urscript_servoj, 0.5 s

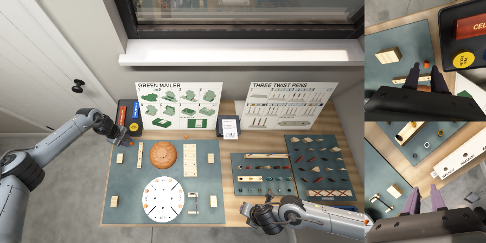R joints 26 69 -98 126 -31 -52 -35, 121 -280 980, 0 0 -100, -46 -89 0, 27. L joints 45 38 -77 59 -59 -7 -12, 447 298 918, -9 -21 -97, 92 -39 0, 29. Torso joints 785. Base. Head 0 69. Camera 216 0 1812, 36 0 -93, 0 -100 0
servoj([0.4580, 1.2126, -1.7123, 2.2043, -0.5380, -0.9011, -0.6064]) # right
rq_move(181) # right
servoj([0.7826, 0.6713, -1.3425, 1.0314, -1.0374, -0.1167, -0.2083]) # left
rq_move(175) # left
set_torso([0.785])
set_base([0.000, 0.000, 0.0000])
set_head([0.0009, 1.1998])

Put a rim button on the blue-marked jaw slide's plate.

servoj([0.7817, 0.6490, -1.3517, 0.9915, -1.0264, -0.1105, -0.2292]) # left
